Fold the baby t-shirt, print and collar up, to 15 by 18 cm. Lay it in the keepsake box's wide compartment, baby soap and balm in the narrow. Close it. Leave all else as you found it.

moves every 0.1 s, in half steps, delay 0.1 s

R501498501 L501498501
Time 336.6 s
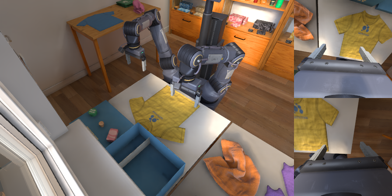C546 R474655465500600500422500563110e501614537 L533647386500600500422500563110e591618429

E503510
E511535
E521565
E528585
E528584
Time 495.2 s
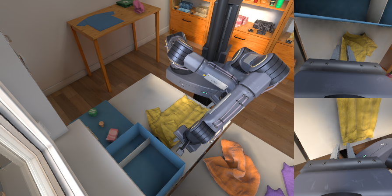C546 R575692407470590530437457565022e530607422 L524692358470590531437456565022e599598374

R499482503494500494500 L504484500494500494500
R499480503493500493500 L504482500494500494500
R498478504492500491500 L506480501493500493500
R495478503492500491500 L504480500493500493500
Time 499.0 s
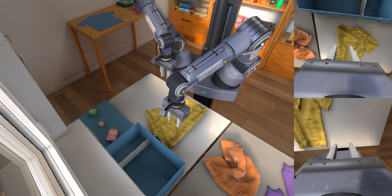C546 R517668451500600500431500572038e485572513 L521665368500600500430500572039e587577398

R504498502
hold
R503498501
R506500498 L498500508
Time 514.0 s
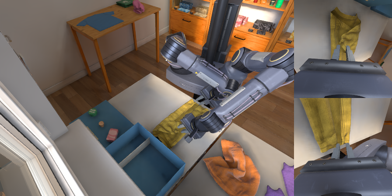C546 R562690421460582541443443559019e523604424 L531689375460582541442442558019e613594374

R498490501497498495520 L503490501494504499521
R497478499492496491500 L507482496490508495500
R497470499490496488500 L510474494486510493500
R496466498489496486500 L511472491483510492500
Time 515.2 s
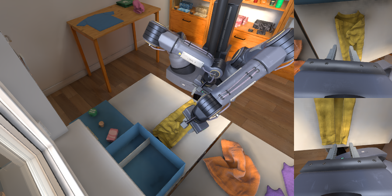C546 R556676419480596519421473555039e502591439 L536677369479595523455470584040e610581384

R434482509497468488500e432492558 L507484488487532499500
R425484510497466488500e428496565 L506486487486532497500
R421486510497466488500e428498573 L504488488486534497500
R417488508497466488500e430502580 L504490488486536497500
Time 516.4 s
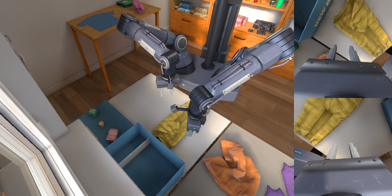C546 R514670417497600503401497485039e468595474 L537672361495600506525495597040e607581385

R457500478499464498500 L497498495496532498500
R457500478499466498500 L498496494496530498500
R460500476499468498500 L498496494496528498500
R463500476498468497500 L498496497494526499500
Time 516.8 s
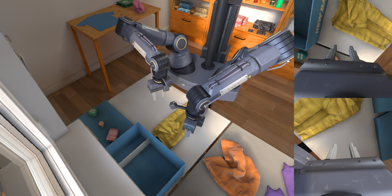C546 R504670412498600502408499461039e465600476 L536672360497600504546497589040e606583384

R466500477496470498500 L496498498494526499500
R469502477497474499500 L496498498496524498500
R474502479499476498500e494522490 L498498497497522499500
R478502481499478498500e494524490 L500498496497518499500
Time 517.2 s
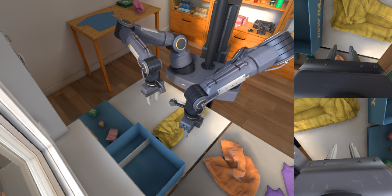C546 R496671406499600500420500440039e462605476 L535671359499600501564500577040e605584383

R482502483500482500500e495520492 L500498496497516499500
R483500485500486500500 L499498498499514498500
R490500492500492500500
hold
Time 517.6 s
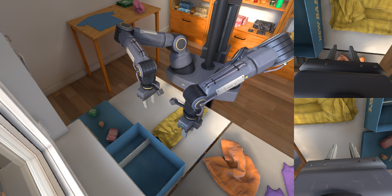C546 R492671402500600500427500431039e462607474 L535671358500600500571500570040e604584383

L501498502498500501500
hold
hold
hold
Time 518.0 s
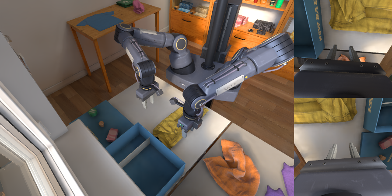C546 R491672402500600500428500430039e462608474 L535671358500600500572500569040e604584383

hold
R503498501 L503500501
R504498500
hold
R503498501
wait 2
R511506488 L492506505
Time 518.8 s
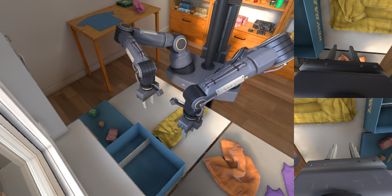C546 R492671402500600500428500430039e462608474 L535671358500600500572500569040e604584383

R519514474 L482514509
R526524459 L473524513
R528530456 L469532515
R530536454e513532446 L468538516
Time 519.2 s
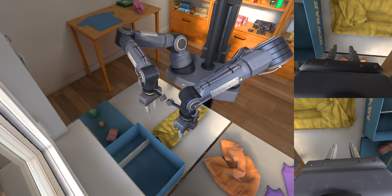C546 R495675396500600500428500430039e463609468 L531675359500600500572500569040e601586382

R527542457 L468542513500500500500e465534487
R523546459498500501500 L472546511
R519548464 L475550509
R515546471 L480548506
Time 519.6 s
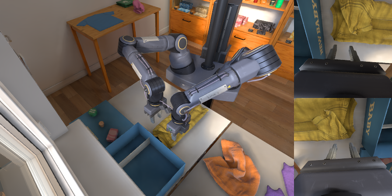C546 R501685386500600500428500430039e466616457 L524685362500600500572500569040e594592380

R509546477 L483546506
R505542485 L488540503
R502534489 L491534501
R502520496 L496520500
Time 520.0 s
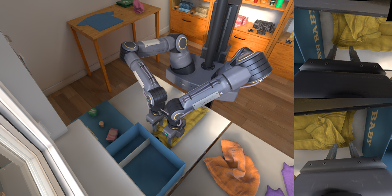C546 R502695381500600500428500430039e469622451 L520695362500600500572500569040e588599378

hold
hold
hold
L503500501
R503506501 L503506501
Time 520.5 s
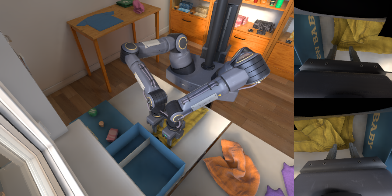C546 R502696381500600500428500430039e469623451 L520696362500600500572500569040e587600378

R503514501 L502514503
R501520502 L502520503
R501522502 L502522503502498499500
R501522502 L503520501
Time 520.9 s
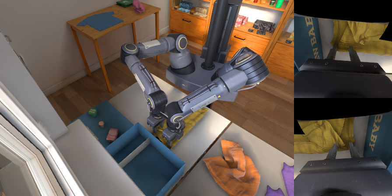C546 R503698381500600500428500430039e469624450 L520699363500600500572500569040e587601378

R501518502 L501518502
R501514502 L501514502
R501512502
R501508502
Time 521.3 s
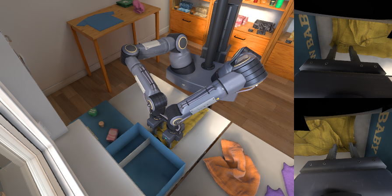C546 R502701381500600500428500430039e469625450 L520702363500600500571499570040e586603377

R501506502500500500500 L501506502
hold
R501504502 L501504502
hold
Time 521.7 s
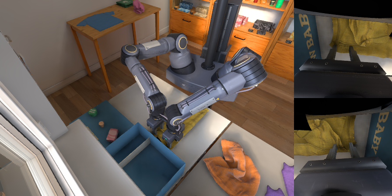C546 R502701381501600500428501430039e469625450 L520702363501600501571499570040e585603377

hold
L503502501499500503500
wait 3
R501504502499500503492 L501504502500500500492
hold
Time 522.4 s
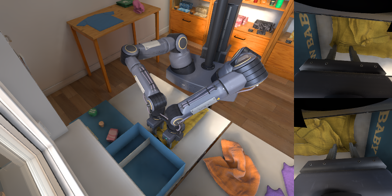C546 R502701381501600500428501430039e469625450 L520702363500600500572500570040e586603377

hold
hold
hold
R500504500500500500492 L503504501500500500492
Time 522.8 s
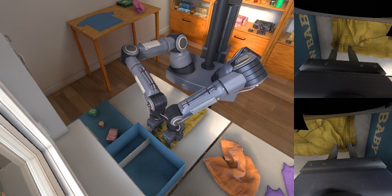C546 R503701381500600500428500430031e469625450 L520702363500600501572500570032e586603377

hold
R498506501498500501492 L501504502500500500492
R499504503
R499504503499500503493 L500504500498500501493
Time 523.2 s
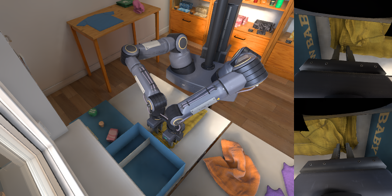C546 R503701381501600500429501430016e469625450 L520702363500600501572499570017e586603377

hold
R498504501501500502497 L503504501500500500496
L503504501
R498506501500500500497 L503504501500500500497
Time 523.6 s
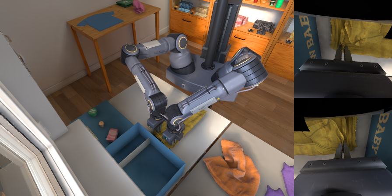C546 R503701381500600500429500430004e469625450 L520702363500600501572500570007e586603377

hold
R499504503
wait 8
R498506501 L503506501
hold
R499504503 L503504501
hold
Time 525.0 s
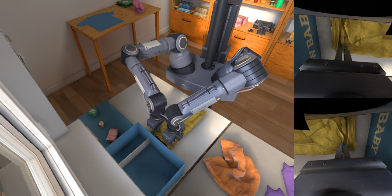C546 R503701381501600500429501430003e469625450 L520702363500600501572500570006e586603377

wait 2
R498498501496502505500 L502496499495500503500
R496490500494502509500 L498488497492500505500
R493484497490500514500 L497482495489500509500
R494482494488500515500 L495478492486500511500
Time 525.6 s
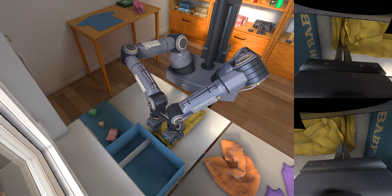C546 R502700381498600498428497430003e469624450 L520701362498600498572503570005e587601378

R489484490486500516500 L491482489484500515500
R484486486485500517500 L484486486485500517500
R482488483483500518500 L483488485483500518500
R481488481481500519500 L481488481481500519500
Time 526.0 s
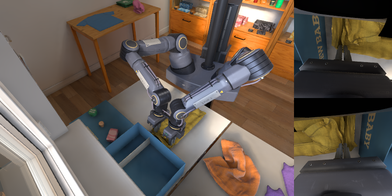C546 R500697379487598488429483431003e470619451 L518697360488599488571517569005e589596380

R481488481481500519500e501490502 L479488482481502519500
R481488481481500519500 L481488481483500518500
R482486483483500518500 L482486483483500518500
R484484486483500518500 L486484485482500516500
